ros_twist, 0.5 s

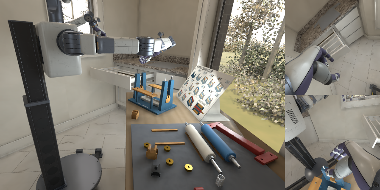R 537 -167 1118, -69 -6 -72, -10 99 1, 41, tips 15 19 124, 21 75 125, 4 75 125, -12 76 122, -28 78 109. L 470 350 1221, 0 0 -100, -98 -20 0, 25, tips 15 -19 124, 15 -75 125, 6 -43 74, -10 -41 66, -22 -39 60. Base. Camera -155 -992 1258, 61 71 -35, 77 -63 4

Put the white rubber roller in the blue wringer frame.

right_twist: {linear: {x: 0.000, y: 0.000, z: 0.000}, angular: {x: 0.00, y: 0.00, z: 0.00}}
right_gripper: {position: 0.041}
right_thumb: {thumb_x: 0.000, thumb_y: 0.000, thumb_z: 0.000}
right_index: {index_x: 0.000, index_y: 0.000, index_z: 0.000}
right_middle: {middle_x: 0.000, middle_y: 0.000, middle_z: 0.000}
right_ring: {ring_x: 0.000, ring_y: 0.000, ring_z: 0.000}
right_little: {little_x: 0.000, little_y: 0.000, little_z: 0.000}
left_twist: {linear: {x: 0.000, y: 0.000, z: 0.000}, angular: {x: 0.00, y: 0.00, z: 0.00}}
left_gripper: {position: 0.025}
left_thumb: {thumb_x: 0.000, thumb_y: 0.000, thumb_z: 0.000}
left_index: {index_x: 0.000, index_y: 0.000, index_z: 0.000}
left_middle: {middle_x: 0.000, middle_y: 0.000, middle_z: 0.000}
left_ring: {ring_x: 0.000, ring_y: 0.000, ring_z: 0.000}
left_little: {little_x: 0.000, little_y: 0.000, little_z: 0.000}
cmd_vel: {linear: {x: 0.000, y: 0.000}, angular: {z: -0.222}}
